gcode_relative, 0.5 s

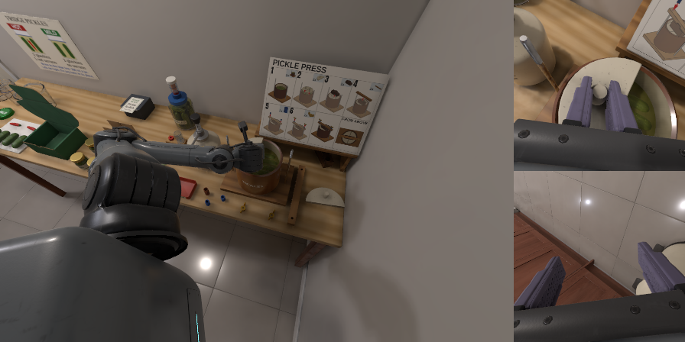R -33 -165 658, -63 10 -77, 76 -8 -64, 94. L 275 562 995, 13 73 -67, 98 -17 0, 21. Base. Head 75 57. Camera 177 67 1611, 14 52 -84, 97 -25 0

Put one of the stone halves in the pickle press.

T2 G91 G1 X0.7 Y-1.0 Z-12.2 A0.0 B0.0 C0.5 S0.3
